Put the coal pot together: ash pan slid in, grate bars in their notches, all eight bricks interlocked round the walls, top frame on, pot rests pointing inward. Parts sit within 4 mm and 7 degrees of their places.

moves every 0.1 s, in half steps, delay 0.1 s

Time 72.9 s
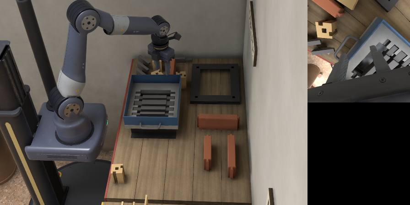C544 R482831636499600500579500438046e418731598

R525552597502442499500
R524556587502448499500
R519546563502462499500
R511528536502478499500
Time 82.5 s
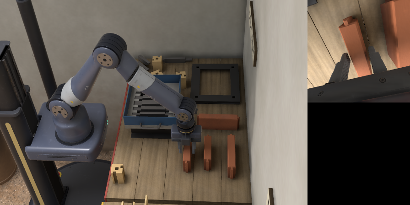C544 R501858543499600500599501490043e440743562

R498498501
R498488501
R498474501
R500460500499500498500
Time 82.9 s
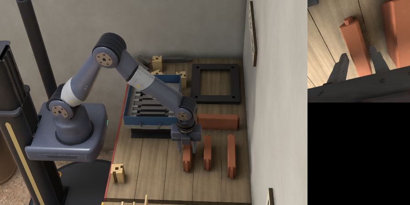C544 R501857543499600500599501490044e440743562

R499454498
R497460499
R498468501
R500468504
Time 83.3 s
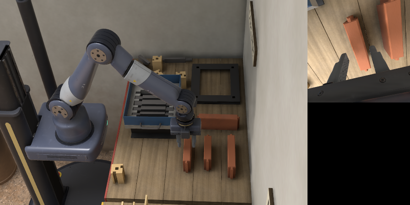C544 R501848543500600500599500490044e436739563

R497464514500504500507
R493454539502512499500
R489444568503520501523
R486444590503528501500
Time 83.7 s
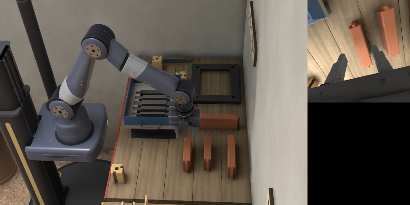C544 R500839549500600501599500483055e431736566

R486452605504532500514
R485470616504534500500
R484488619504536500500
R483498621504538500500
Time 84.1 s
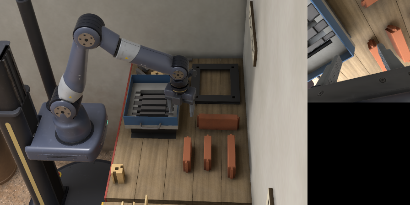C544 R498831572500600502592501460073e424731575

R484498623507538502500
R485498621507536502500
R484498619505536502500
R485498621505538502500
